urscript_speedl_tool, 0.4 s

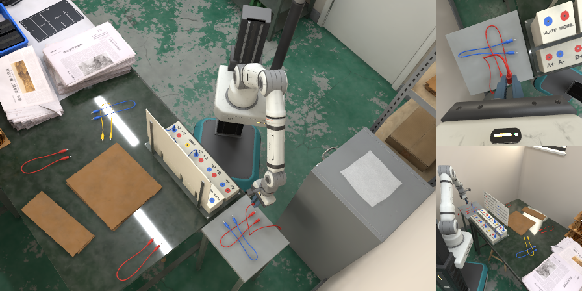R 342 1720 691, -19 98 -10, -48 0 88, 11. Base. Camera 1888, 9 87 49, 99 -10 0

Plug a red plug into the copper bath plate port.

speedl(in_tool([0.035, 0.181, 0.042, -0.17, 1.00, 0.35]), a=5)
rq_move(255)
set_base([0.000, 0.000, 0.000])
